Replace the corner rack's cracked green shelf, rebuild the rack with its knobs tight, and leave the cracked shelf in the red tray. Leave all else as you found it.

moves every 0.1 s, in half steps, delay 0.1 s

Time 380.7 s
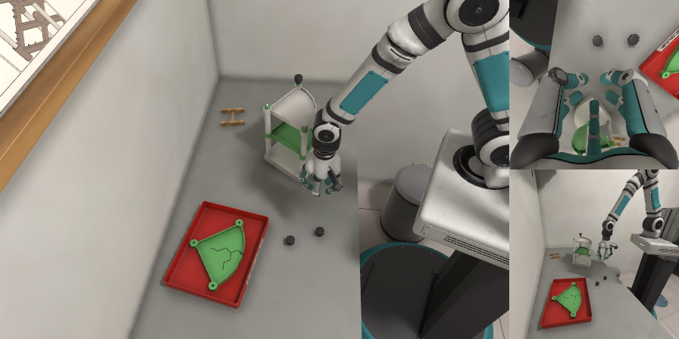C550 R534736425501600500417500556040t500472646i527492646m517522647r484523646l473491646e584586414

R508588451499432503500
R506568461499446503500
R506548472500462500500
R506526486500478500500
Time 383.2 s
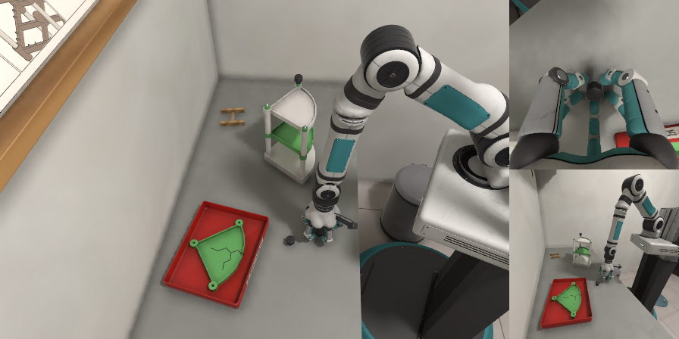C550 R535774412500600500400500498040t500472646i527492646m517522647r484523646l473491646e556612410

Rt500505500i496501500m496496500r503496500l504501500
Rt500505500i495501500m497496500r503496500l505501500
Rt500502499i497501499m498497499r502498499l502501499
Rt500505497i492502496m496493496r505493496l507503496
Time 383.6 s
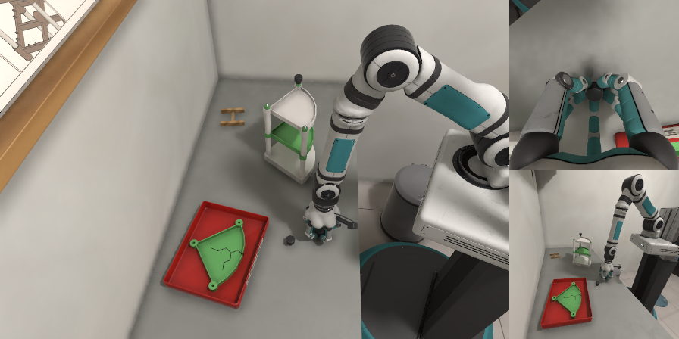C550 R535774412500600500400500498027t500479647i520494647m512518647r487517647l479493647e556612410

Rt500509495i488504493m492489493r508489493l512504494
Ri487504492m492489492r509488492l512504493
Ri488504493r508489493
hold
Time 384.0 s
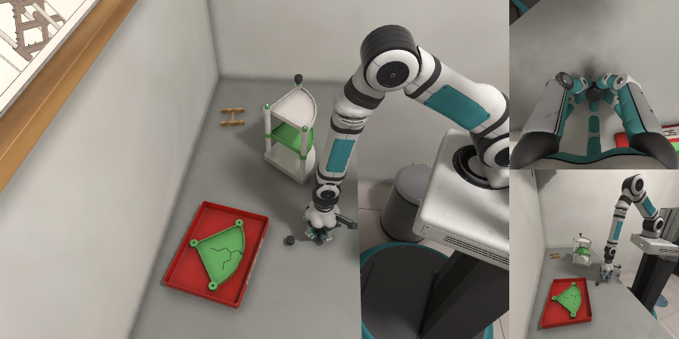C550 R535774412500600500400500498024t500480646i519494646m512516646r488516646l481494646e556612410

hold
R500486500m493490494
R501472502500496500500
R499450507500484500500
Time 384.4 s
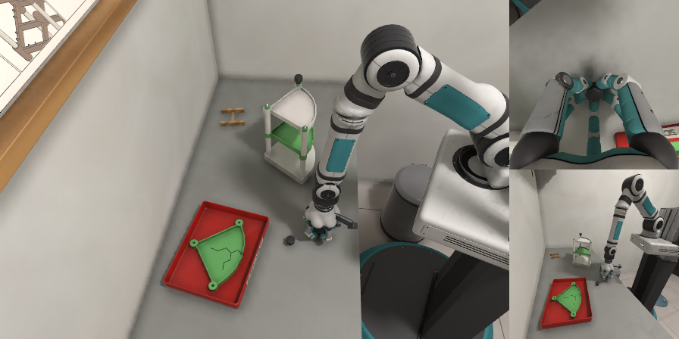C550 R535774412500600500400500498024t500480646i519494646m512516646r488516646l481494646e556611410

R496430514500472500500
R489406526500458500500
R483390541500448500500
R480384551500444500500
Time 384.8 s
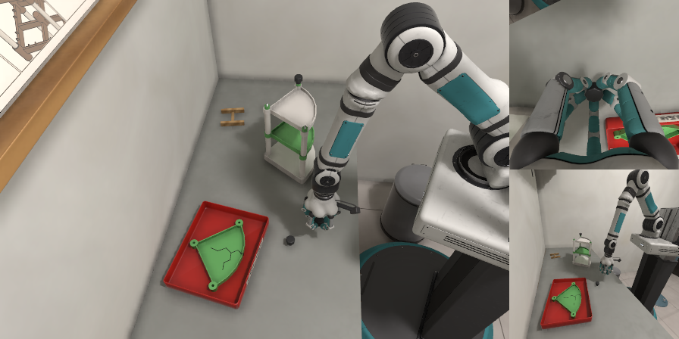C550 R533759415500600500402500478024t500480646i519494646m512516646r488516646l481494646e566600411

R477384555500442500500
R473384557499442498500
R472384558499444498500
R471386561502444499500
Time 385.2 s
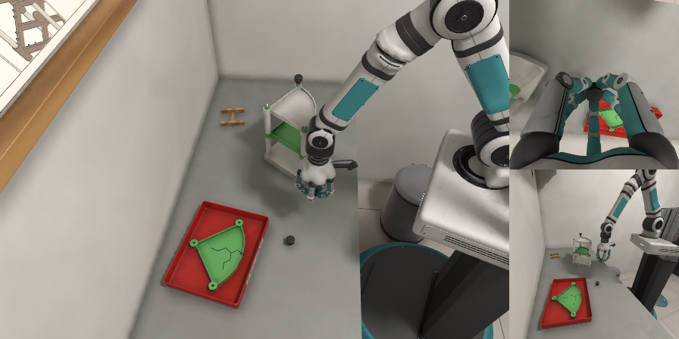C550 R529734426500600500420499440024t500480646i519494646m512516646r488516646l481494646e584586414

R470390568502442499500
R466400577500442500500
R462410586500442500500
R456426596500442500500
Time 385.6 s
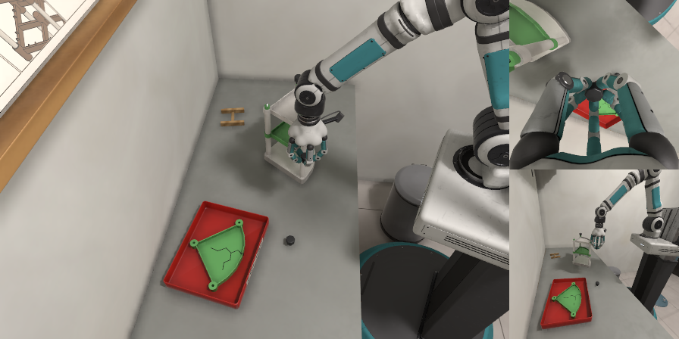C550 R522711441500600500453499412024t500480646i519494646m512516646r488516646l481494646e594581416

R451442605502442499500
R449464613502444499500
R448482616500444500500
R448494616500444500500t500509495i488504494l511503495
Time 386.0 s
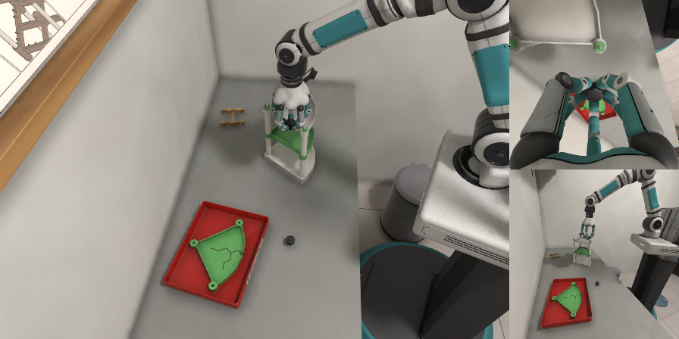C550 R511698463500600500494500400024t500480646i519494646m512516646r488516646l481494646e590585423

R449496613501444502500
R456496600501450502500
R462496583501460502500
R472498562503470501500
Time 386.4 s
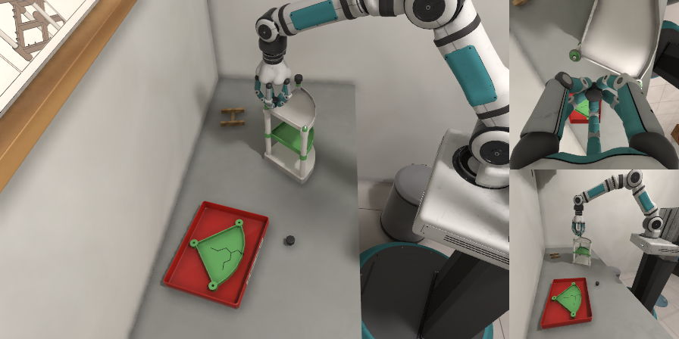C550 R500697487501600499534499406024t500480646i519494646m512516646r488516646l481493646e579596436

R482498543503478501500
R492498520
hold
R503498501501500502500
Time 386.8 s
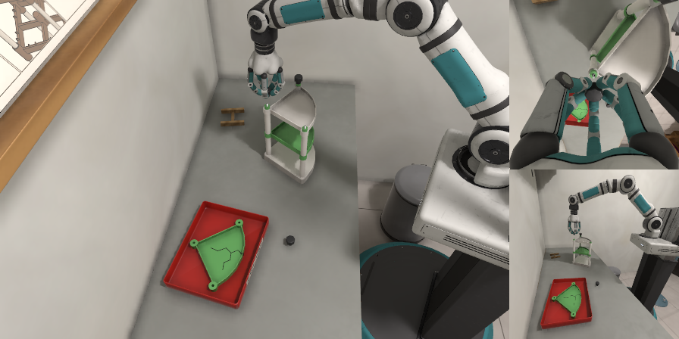C550 R495697497501600500549499413024t500480646i519494646m512516646r488516646l481493646e575602442

hold
hold
R502498499
hold
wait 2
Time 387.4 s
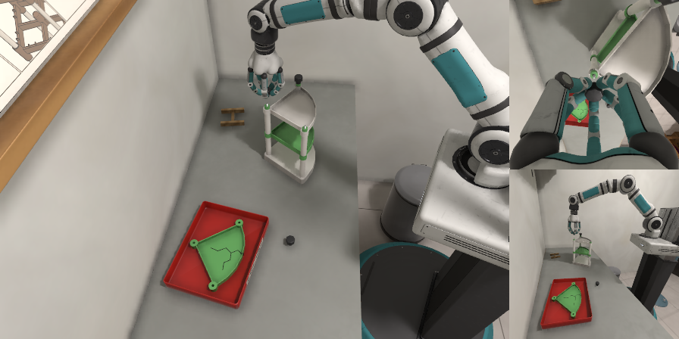C550 R495697497500600500549500413024t500480646i519494646m512516646r488516646l481493646e575602442

hold
R502514499
R502530499
R502534499
R503526501
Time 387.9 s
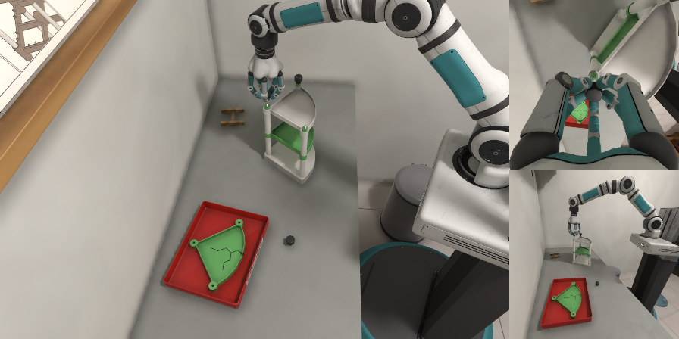C550 R495700497500600500549500413024t500480646i519494646m512516646r488516646l481493646e574603442

R503516501
R503510501
R502506499
R502506499
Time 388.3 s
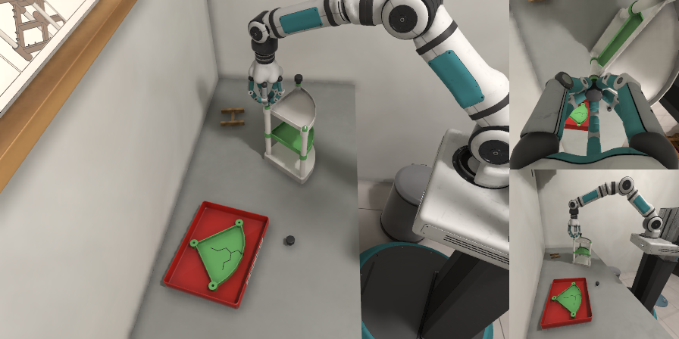C550 R495705497500600500549500413024t500480646i519494646m512516646r488516646l481493646e573605443

Rm494489494r509489493l511504494
hold
hold
R502504499
